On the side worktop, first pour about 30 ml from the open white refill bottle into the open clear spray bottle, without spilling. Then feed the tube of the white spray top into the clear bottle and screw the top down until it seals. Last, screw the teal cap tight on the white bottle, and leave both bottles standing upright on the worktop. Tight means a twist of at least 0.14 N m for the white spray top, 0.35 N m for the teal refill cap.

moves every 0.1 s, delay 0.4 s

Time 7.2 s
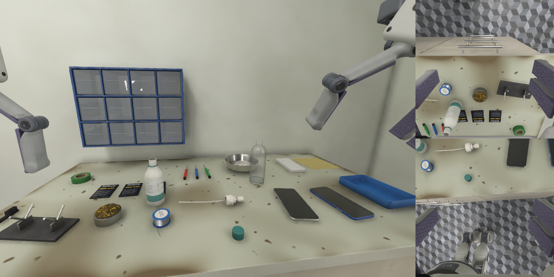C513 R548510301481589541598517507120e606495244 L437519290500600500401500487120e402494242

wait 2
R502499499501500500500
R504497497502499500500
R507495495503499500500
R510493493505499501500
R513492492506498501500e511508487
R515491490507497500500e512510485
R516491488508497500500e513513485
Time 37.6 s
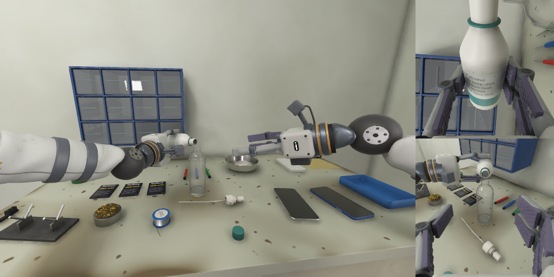C513 R524529351421526556557500582089e612541274 L473534388526503597508600495049e425513276

L500499500
hold
hold
hold
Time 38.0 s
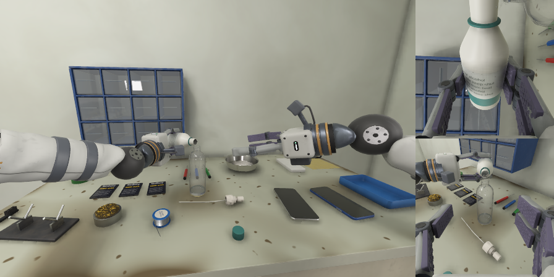C513 R524529351421526556557500582089e612541274 L473533388526501597503600498049e426512276

hold
L500498499502500501500
L500497499503500503500
L500498500
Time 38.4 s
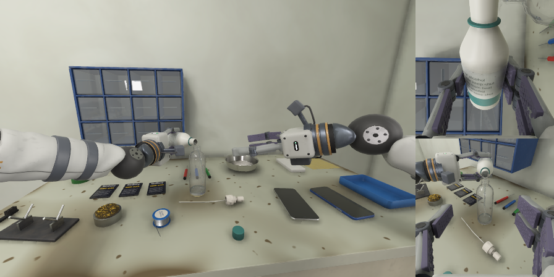C513 R524529351421526556557500582089e612541274 L473533388526501597503600498049e426512276

hold
hold
hold
hold
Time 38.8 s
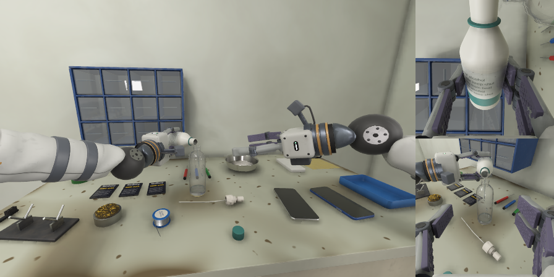C513 R524529351421526556557500582089e612541274 L473532388526500597500600500049e425512276

hold
L500499500500500501500
L500498500501500502500
hold
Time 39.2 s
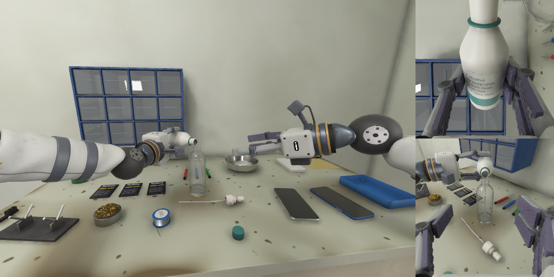C513 R524529351421526556557500582089e612541274 L473532388526500597500600500049e426512276

hold
hold
hold
hold
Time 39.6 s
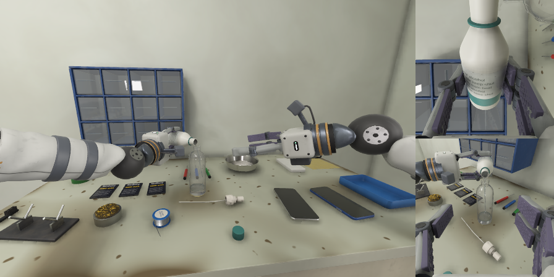C513 R524529351421526556557500582089e612541274 L473532388526499597498600501049e426512276

hold
hold
hold
hold
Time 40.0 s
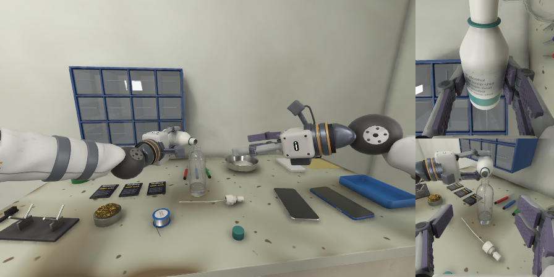C513 R524529351421526556557500582089e612541274 L473532388526499597498600501049e426512276

hold
hold
hold
hold
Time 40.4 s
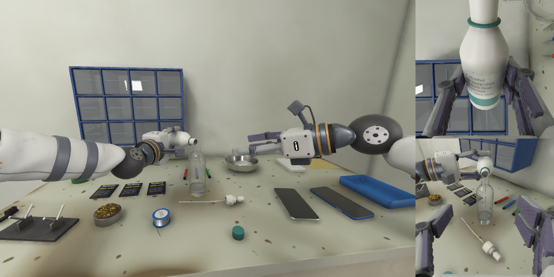C513 R524529351421526556557500582089e612541274 L473532388526499597498600501049e426512276

hold
L500501500499500499500
L500505500496500494500
L500509500492500489500
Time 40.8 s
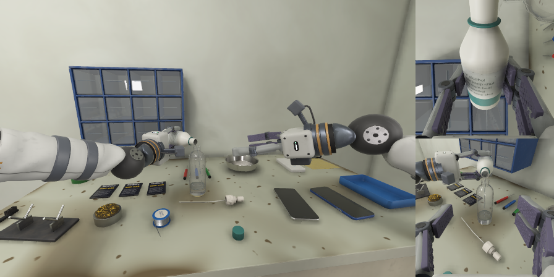C513 R524529351421526556557500582089e612541274 L473532388526499597498600501049e426512276

L500512500490500486500
L500512500490500486500
L501510499491500487500
L501507499493500489500
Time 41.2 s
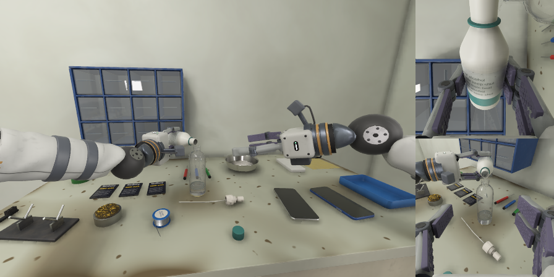C513 R524529351421526556557500582089e612541274 L473533388526502597504600497049e425512276

L500504500495500494500
hold
L500500500500500500500
hold
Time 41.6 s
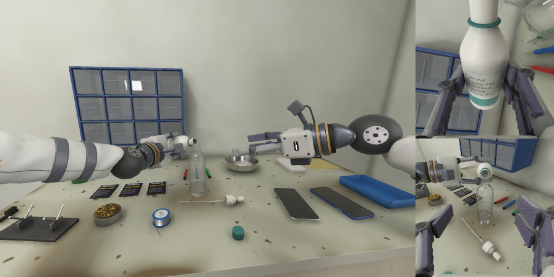C513 R524529351421526556557500582089e612541274 L473538388527510596524596483049e424514276

hold
hold
hold
hold
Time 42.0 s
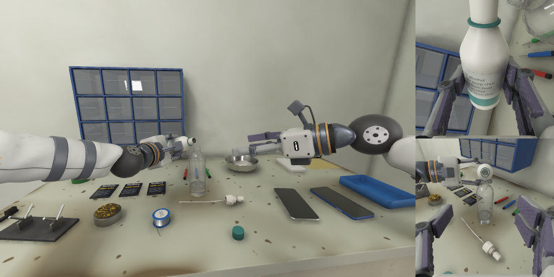C513 R524529351421526556557500582089e612541274 L473539388527512595528594481049e424514277

hold
L500501500498500496500
L500504500495500492500
L500506500492500489500
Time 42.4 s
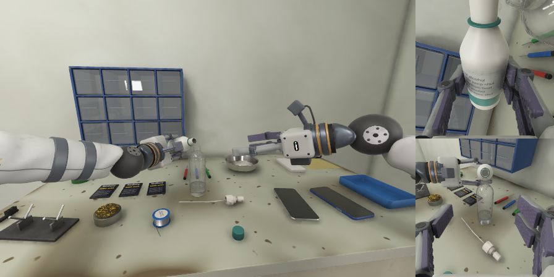C513 R524529351421526556557500582089e612541274 L473539388527512595527594481049e424514277

L499507500490500487500
L499508500490500485500
L498509501490500485500
L496509503489500485500
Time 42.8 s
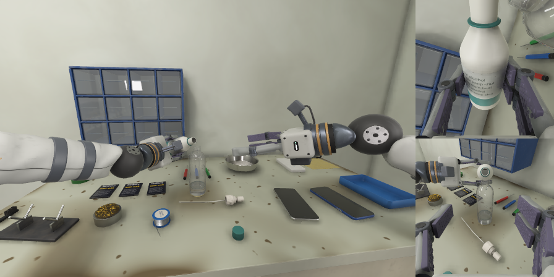C513 R524529351421526556557500582089e612541274 L473540388528514595535591476049e424514277

L494509504489500485500
L493509503489500485500
L492509499489501485500
L492506489488503485500
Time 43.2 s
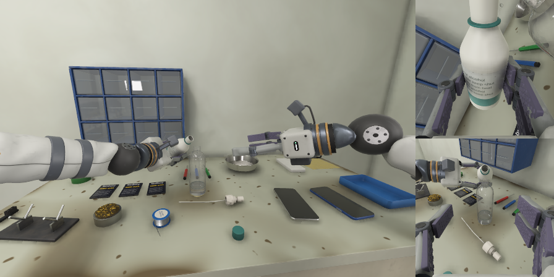C513 R524529351421526556557500582089e612541274 L472544388533522592553576463049e423515277

L492504478488505486500
L493503466488508488500
L495502457488510489500
L501501450489510489500
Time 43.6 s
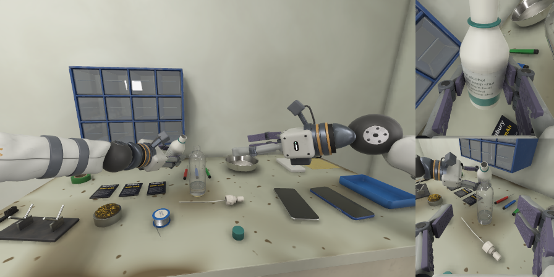C513 R524529351421526556557500582089e612541274 L469547388540529587568555451049e421515276

L508501447489510490500
L517502448491509492500
L525503450492508493500
L531504453494507495500
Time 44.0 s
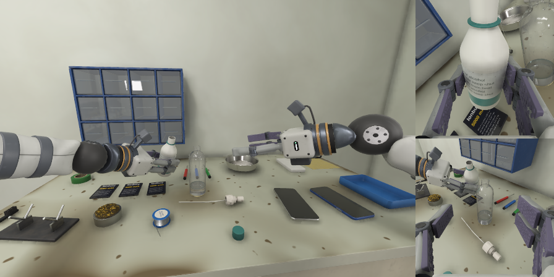C513 R524529351421526555557500582089e612541274 L466548373555534576570532436049e409510267

L534504454495506496500
L535504454495505496500
L535504454495505496500
L535505455496505496500
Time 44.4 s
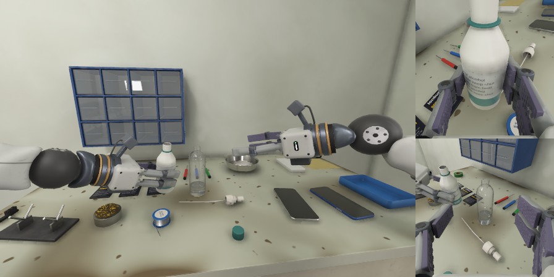C513 R524529351421526555557500582089e612541274 L474549351567535565565514425049e401508258

L532508458496505496500
L522516471497504497500
L512525485
L505527494
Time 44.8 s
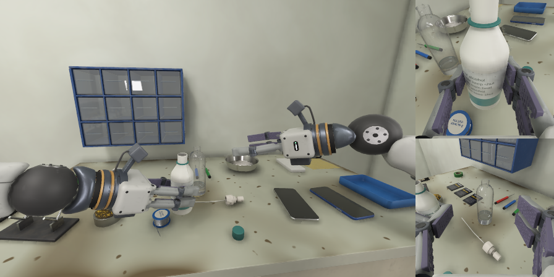C513 R524529351421526555557500582089e612541274 L489551332573535558561505421049e397512257

L501521498
L500511499
hold
hold
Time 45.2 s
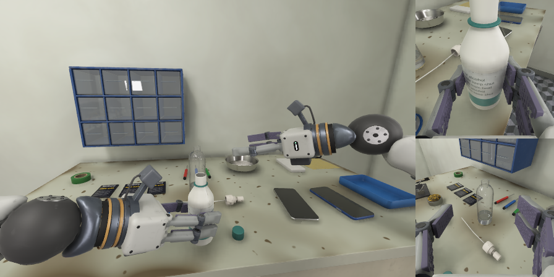C513 R524529351421526556558500582089e612541274 L497559321576535554558500418049e394523261

L500500500500500499500
hold
hold
R500500500500500500483 L500500500500500500537
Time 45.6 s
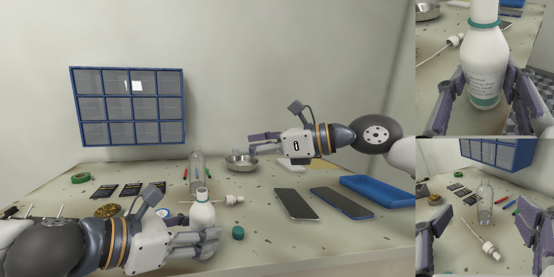C513 R524529351421526556557500582089e612541274 L497563321577535554557500418049e394526262

hold
hold
hold
hold
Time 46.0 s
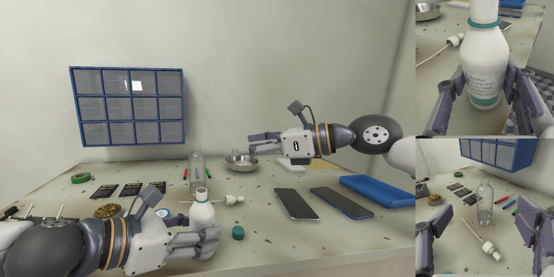C513 R524529351421526556557500582089e612541274 L497563321577534554557500418049e394527262

hold
L499500499
R500501501497503501500 L491498494
R500501502493506502500 L482496488
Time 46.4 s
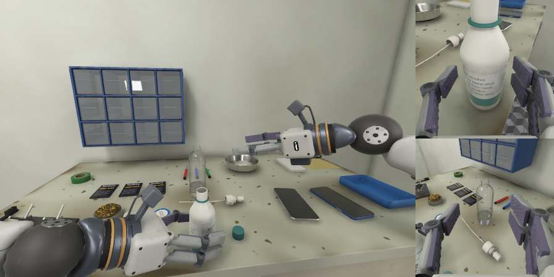C513 R524529351421526556557500582072e612541274 L497563321577534554557500418086e394527262

R499501501491509502500 L473495484
R499502502489511503500 L468493486
R500502502487512504500 L468491504499499501500
R500503502486513504500 L470489525
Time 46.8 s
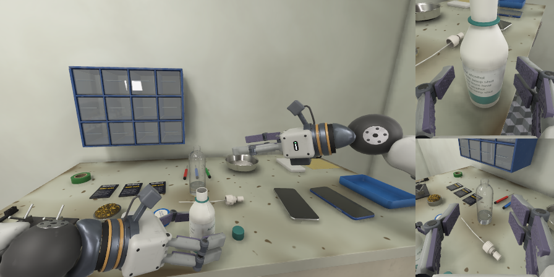C513 R524529351422527557560503580072e612540274 L495563319577534554557500418086e390526258

R501503503486513504500 L474490538499498501500
R500503503486513504500 L475491542499497501500
R500503503487513504500 L476493542499497502500e517483511
R500503503487513504500 L476494542500497502500e516490514
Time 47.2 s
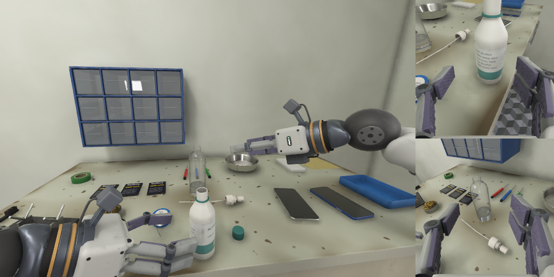C513 R524530352431534564571519567072e611536275 L482559318576534555558500419086e387518247

R500502502486513504500 L478498539
R500502502486513504500 L481499535500497501500
R500503502487513504500 L485500528
R500503502487513503500 L489500520
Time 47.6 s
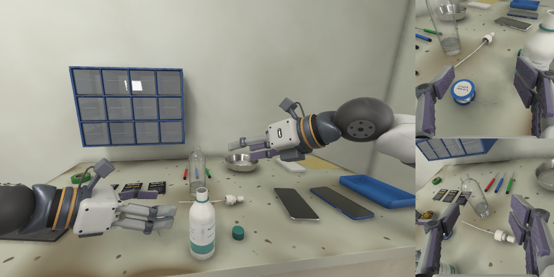C513 R524531354441543569581536547072e608533278 L471556335574536556560500420086e394510251

R500503502486513503500 L494500511
R499503502486513504500 L498500504500499500500
R500503501487513504500
R500503501487513504500
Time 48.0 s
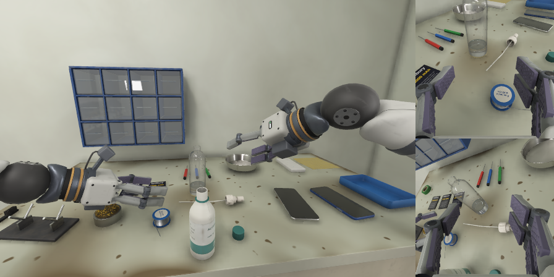C513 R524533354452554569585548521072e603528281 L463555349573537557562500421086e399510257

R499504502487513504500
R499505502486513504500
R500505502486513504500
R500505502487513503500e483496509
